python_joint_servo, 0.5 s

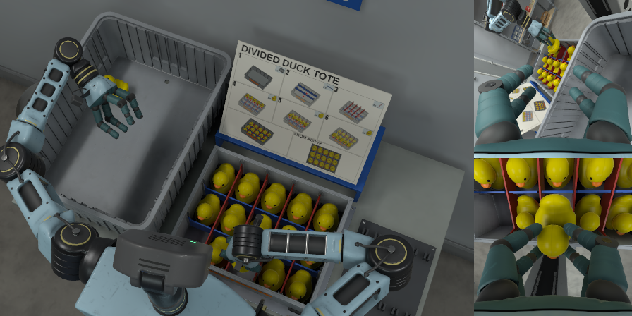R joints 86 35 -105 140 -113 78 18, 273 -52 165, 10 10 -99, 1 -100 -10, 27, tips 19 -21 131, 19 22 131, -19 21 131, -19 -21 130. L joints 61 64 -52 67 140 -115 -61, 425 329 338, -36 -84 -42, -39 54 -75, 53, tips 18 34 131, 19 -34 131, -19 -34 131, -19 33 131. Torso joints 680. Base. Camera -111 -224 1699, 37 18 -91, 40 -92 -1
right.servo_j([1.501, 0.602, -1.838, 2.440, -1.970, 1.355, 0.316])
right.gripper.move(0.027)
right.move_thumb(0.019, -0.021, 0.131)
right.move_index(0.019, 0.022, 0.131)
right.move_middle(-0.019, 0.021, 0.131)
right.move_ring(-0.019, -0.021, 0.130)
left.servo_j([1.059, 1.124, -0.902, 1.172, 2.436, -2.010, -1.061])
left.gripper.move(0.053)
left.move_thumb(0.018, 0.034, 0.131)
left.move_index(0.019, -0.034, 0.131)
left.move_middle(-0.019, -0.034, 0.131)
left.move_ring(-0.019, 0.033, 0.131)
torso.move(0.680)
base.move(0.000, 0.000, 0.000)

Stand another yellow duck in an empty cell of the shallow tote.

right.servo_j([1.360, 0.567, -1.988, 2.334, -2.226, 1.266, 0.334])
right.gripper.move(0.012)
right.move_thumb(0.018, -0.013, 0.128)
right.move_index(0.020, 0.009, 0.126)
right.move_middle(-0.018, 0.007, 0.126)
right.move_ring(-0.018, -0.008, 0.126)
left.move_thumb(0.018, 0.035, 0.132)
